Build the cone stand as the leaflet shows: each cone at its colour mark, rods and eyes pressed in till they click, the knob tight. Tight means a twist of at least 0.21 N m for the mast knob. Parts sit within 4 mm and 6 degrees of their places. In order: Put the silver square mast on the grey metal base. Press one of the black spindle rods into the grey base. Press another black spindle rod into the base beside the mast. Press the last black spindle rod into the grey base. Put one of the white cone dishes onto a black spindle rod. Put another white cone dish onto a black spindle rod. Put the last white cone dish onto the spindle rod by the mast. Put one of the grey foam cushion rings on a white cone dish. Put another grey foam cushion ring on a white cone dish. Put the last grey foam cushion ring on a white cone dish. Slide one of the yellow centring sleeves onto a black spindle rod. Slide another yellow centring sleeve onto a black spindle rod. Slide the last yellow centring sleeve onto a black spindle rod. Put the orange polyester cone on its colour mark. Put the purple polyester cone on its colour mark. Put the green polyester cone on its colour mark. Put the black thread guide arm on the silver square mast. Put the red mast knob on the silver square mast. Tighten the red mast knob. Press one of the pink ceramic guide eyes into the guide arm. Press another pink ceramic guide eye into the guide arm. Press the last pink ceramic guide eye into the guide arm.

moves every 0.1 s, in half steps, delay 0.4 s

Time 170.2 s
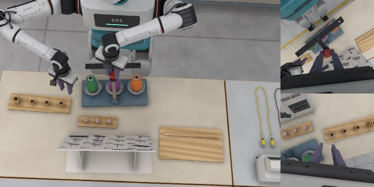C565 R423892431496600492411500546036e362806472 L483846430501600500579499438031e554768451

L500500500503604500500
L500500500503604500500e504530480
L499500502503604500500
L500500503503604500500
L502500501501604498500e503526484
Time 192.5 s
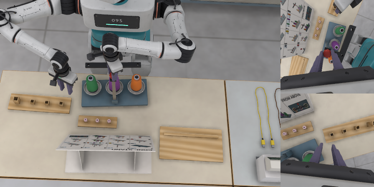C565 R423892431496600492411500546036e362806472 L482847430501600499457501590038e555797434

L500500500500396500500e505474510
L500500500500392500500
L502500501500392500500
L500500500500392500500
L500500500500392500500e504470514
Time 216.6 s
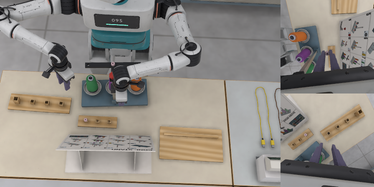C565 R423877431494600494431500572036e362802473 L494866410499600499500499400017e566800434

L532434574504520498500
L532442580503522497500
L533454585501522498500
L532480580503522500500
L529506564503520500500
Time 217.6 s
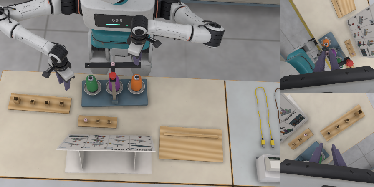C565 R423877431494600494431500572036e362802473 L511842447500600499461499408017e584789447

hold
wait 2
L500510500
L500520500
L500522500
L500518500
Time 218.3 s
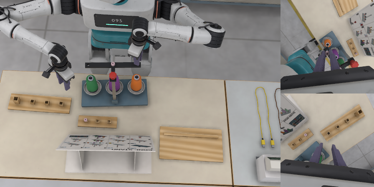C565 R423877431494600494431500573036e363802473 L511845447500600500460500408017e585790447

L500516500
L500514500
L500510500
hold
hold
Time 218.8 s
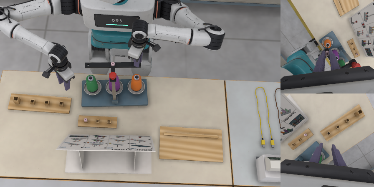C565 R423877431494600494431500572036e363802473 L511850448500600500460500408017e585792446

L498500499
L498498499
L500498500
hold
hold
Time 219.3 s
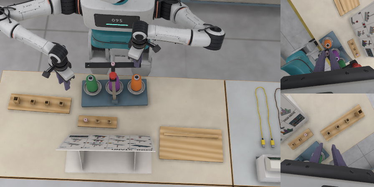C565 R423877431494600494431500572036e363802473 L511851448500600500460500408017e585792446

L500498500500500500514
hold
hold
hold
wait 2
R508510491 L500492500
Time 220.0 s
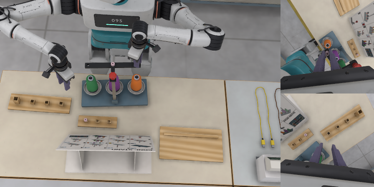C565 R423877431494600494431500573036e362802473 L511850447500600500460500408027e585792445

R519524474501500498500 L503474500501500498500
R533540458503500497500 L514464496498500496500
R544552445504502495500 L530466489497500495500
R547558438504502495500 L551480483496500492540
R550560435504500495500e556518437 L566502477496500492540e543510523
R550560435 L566518477498502493540e547520524
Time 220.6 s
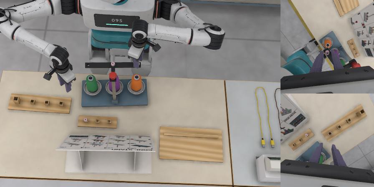C565 R426881427494600495431500573036e367803467 L511846447501600500460500408031e585790447

R549558436501500496500 L557524483498502496540e537524521
R543554442501500496500 L535520490500500497540
R536542452500500497500 L514510496500500497532
R524528468500500497500
hold
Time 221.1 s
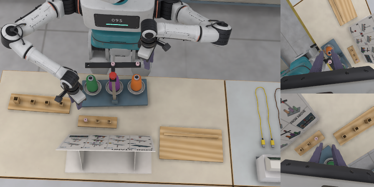C565 R439897410497600499432499573036e382810449 L527845442507600497459500409048e596794453

hold
hold
hold
hold
R501500498
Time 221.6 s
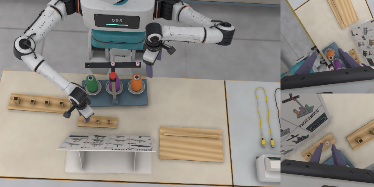C565 R446906401500600501432499573036e389814444 L530847441508600497459500409090e597795453

hold
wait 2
R500518500
R498536499
R498538499
R500532500
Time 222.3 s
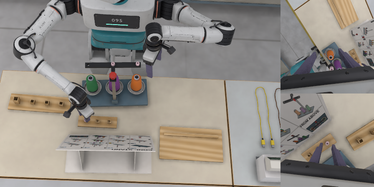C565 R446905401500600500432500573036e389814444 L530847441508600497459500409090e597795453

R500526500
R500522500
R500514500
hold
hold
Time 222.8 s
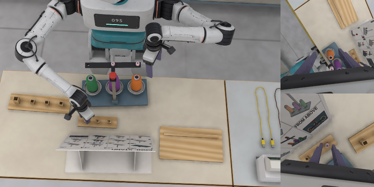C565 R446913401500600501432499573036e390818443 L530847441508600497459500409090e597795453

R500498500498500499476
hold
R500500500500500500500
hold
hold
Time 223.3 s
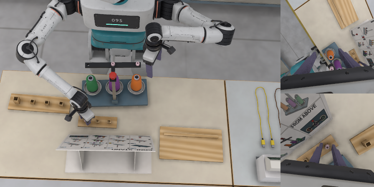C565 R446916401500600500432500573036e391820443 L530847441508600497459500409090e597795453

R500500500500500500493
hold
R500500500500500500504
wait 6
R500480500
R500456503
R501434511
R503420521
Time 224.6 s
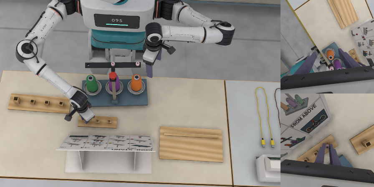C565 R446916401500600500432500573016e391820443 L530847441508600497459500409090e597795453

R507410532e487446515
R506406542
R507404548
R507406548
R508406546
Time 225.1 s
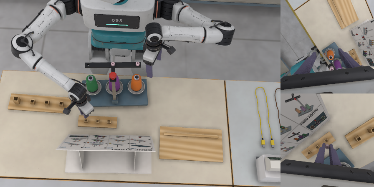C565 R447897405500600499432501573016e387810447 L530847441508600497459500409090e597795453

R508404546
R508404546e496452523
R507406545e498452524
R508406546e501456524
R509410552e502458525
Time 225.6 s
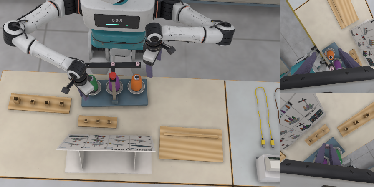C565 R449870418500600499432501573016e382797454 L530847441508600497459500409090e597795453

R511418562
R511432570
R511466570
R509498560
R506522536
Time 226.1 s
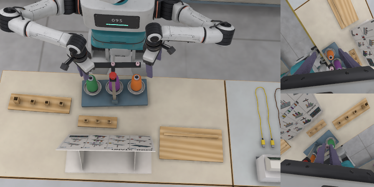C565 R451845433500600499432501573016e381785461 L530847441508600497459500409090e597795453

R503532515
R500524506e498502499
hold
hold
hold
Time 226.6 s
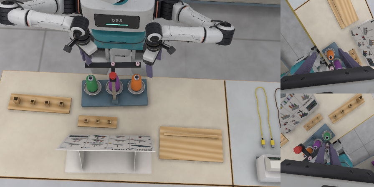C565 R453844446500600500432500573016e380783464 L530847441508600497459500409090e597795453

R501510498
R503518497
R501520498
R500518500
R500516500
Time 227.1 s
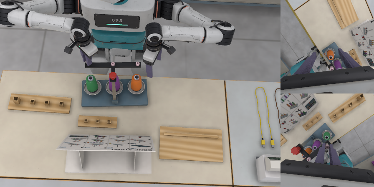C565 R453846446500600500432500573016e380782464 L530847441508600497459500409090e597795453

R500516500
hold
R501506498
hold
hold
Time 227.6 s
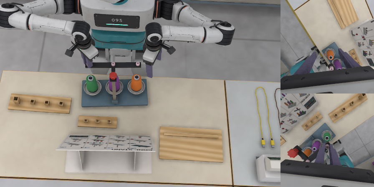C565 R453851446500600500432500573016e380784462 L530847441508600497459500409090e597795453

R503502500
R503498500
R501498498
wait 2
R500498500500500500515
R500498500500500500514
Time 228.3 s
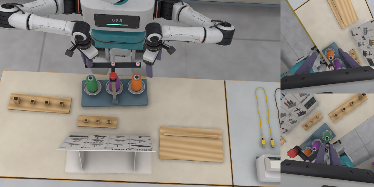C565 R453851446500600500432500573016e380784462 L530847441508600497459500409090e597795453

hold
hold
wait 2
R500498500
R500484500
R494468498
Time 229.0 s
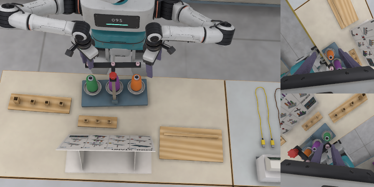C565 R453850446500600500432500573030e380784462 L530847441508600497459500409090e597795453

R473462488497504503500
R451464477496506505500e478496529
R432468469496508505500e469504534
R420472464496508505530e464514533
R417476461495506506500e467516530
R420478461496506507500e471516525
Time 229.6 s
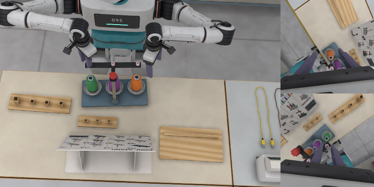C565 R449843444499600498433500574030e377783466 L530847441508600497459500409090e597795453

R432480469498506506500e480510520
R448486474497504503500
R472494487497502503500
R493498496
hold
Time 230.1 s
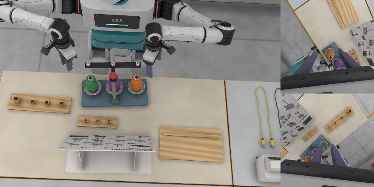C565 R428836434495600496438500579034e368787474 L530847441508600496459500409090e597795453

hold
hold
hold
L517500483
L533500465
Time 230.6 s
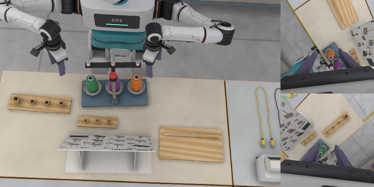C565 R423835431493600495439500579060e367788475 L530847441508600497459500409090e597795453

L545500449e529502527
L553500440e528500529
L547498448
L535500462
R498502499 L520500480
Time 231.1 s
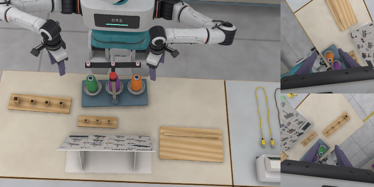C565 R423835431493600494439500579060e367788475 L536847434508600497459501409090e601796456

L507500495
L501500498
hold
hold
hold
